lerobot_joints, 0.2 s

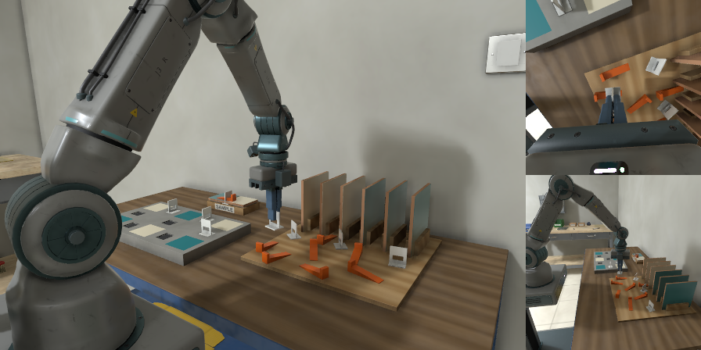R joints 14 28 19 109 -13 45 -63, 538 13 929, 0 0 -100, 97 -25 0, 2. Torso joints 504. Base. Camera -132 -457 1202, 78 59 -21, 60 -80 -2
{"j1.pos": 13.9, "j2.pos": 28.2, "j3.pos": 19.4, "j4.pos": 108.6, "j5.pos": -12.6, "j6.pos": 45.3, "j7.pos": -63.2, "grip.pos": 2, "t1.pos": 503.7, "forward.pos": 0.0, "left.pos": 0.0, "turn_left.pos": 0.0}

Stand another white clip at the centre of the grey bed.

{"j1.pos": 8.1, "j2.pos": 28.0, "j3.pos": 20.4, "j4.pos": 108.7, "j5.pos": -13.1, "j6.pos": 45.6, "j7.pos": -58.2, "grip.pos": 0, "t1.pos": 503.7, "forward.pos": 0.0, "left.pos": 0.0, "turn_left.pos": 0.0}
